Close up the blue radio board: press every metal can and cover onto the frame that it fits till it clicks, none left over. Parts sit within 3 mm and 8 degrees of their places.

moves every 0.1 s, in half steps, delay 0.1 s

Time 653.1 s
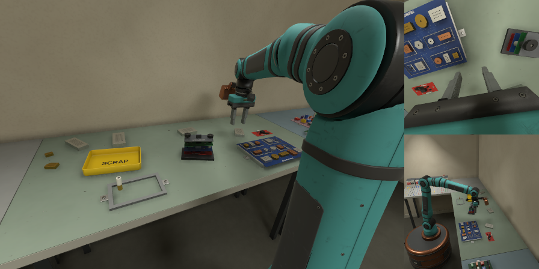C526 R544576440501600500408501461047

R322498437500508502500
R322498437500508502500
R322500437500508502500
R322500437500508502500
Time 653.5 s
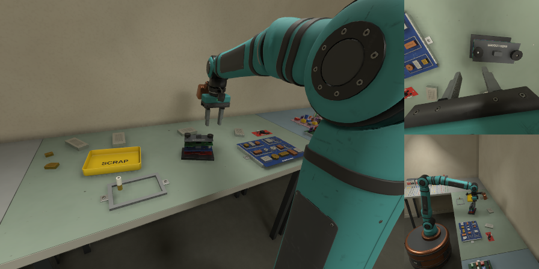C526 R515575430501600500406501465047

R320500437500508502500
R320500437
R320500437500506502500
R322500437500508502500
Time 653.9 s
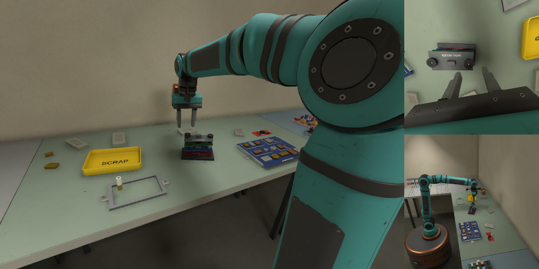C526 R486575421501600500405501469047

R321500439500508502500
R321500439500508502500
R321500439500508502500
R319500439500508502500
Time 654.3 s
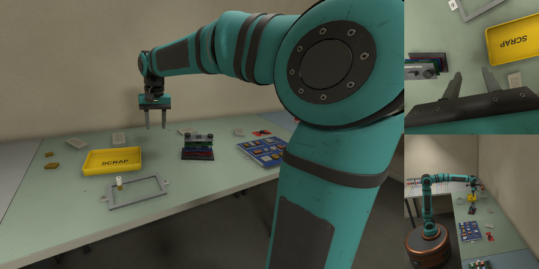C526 R454575410501600500404501473047

R320500437500508502500
R320500437498508502500
R321502439498508502500
R321512439500508502500
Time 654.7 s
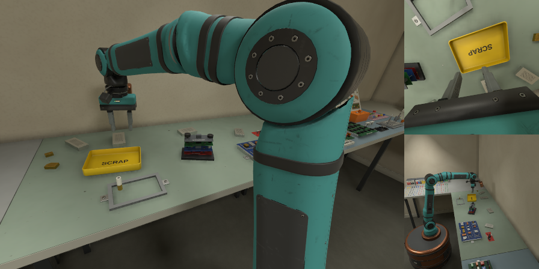C526 R429575402501600500403501477047

R321534439500508502500
R321560439500508502500
R323588441
R337604445500506502500
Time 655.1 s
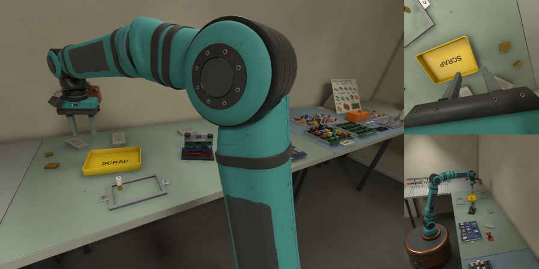C526 R397581391500600500402500482047

R366610454498506500500
R405598466
R446572482
R477544494500502502500
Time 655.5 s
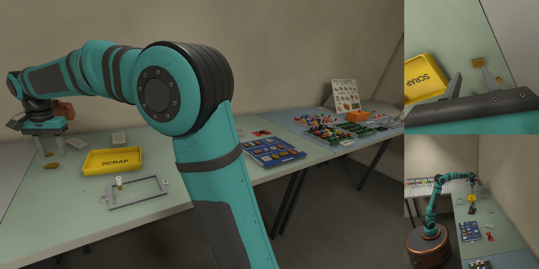C526 R377596384501600500401501485047

R492518497
hold
hold
R502500500
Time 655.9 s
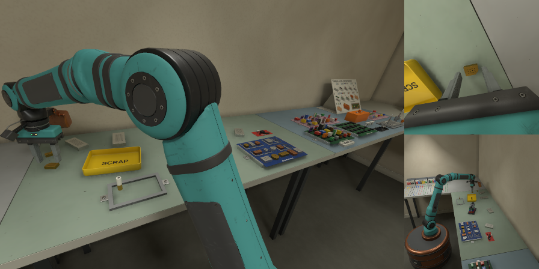C526 R374602383501600500401500485047

hold
hold
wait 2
R506496503
hold
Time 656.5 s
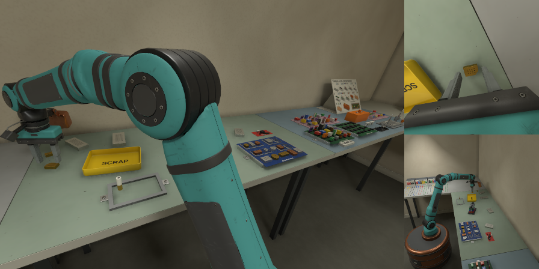C526 R374602384500600500401500485047

hold
hold
hold
R502510500
R502522500500498500500
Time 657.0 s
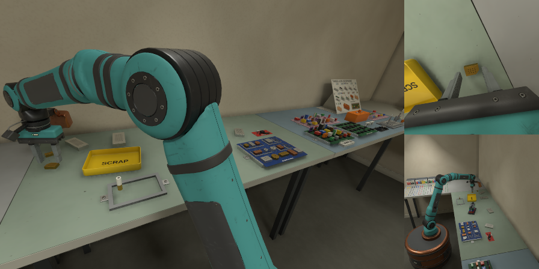C526 R374602384500600500401500485047

R502526502
R502522500
R502512500
hold
